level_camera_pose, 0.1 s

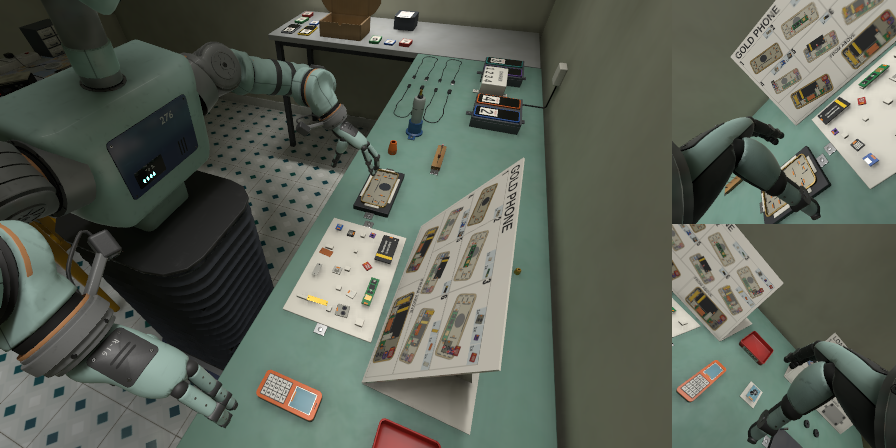R -164 362 100, 0 100 0, 93 0 -38, 81, tips 13 -10 103, 18 89 104, 3 90 105. L 32 482 625, -1 100 -1, -96 -1 29, 81, tips 13 10 103, 18 -89 104, 3 -90 105. Base. Camera 629, -2 74 68, 100 2 0
R459590275500600500593500462081t500500500i500500500m500500500 L508620406499600499404499529081t500500500i500500500m500500500 B500500500

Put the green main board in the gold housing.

L506619401500600500407500537081
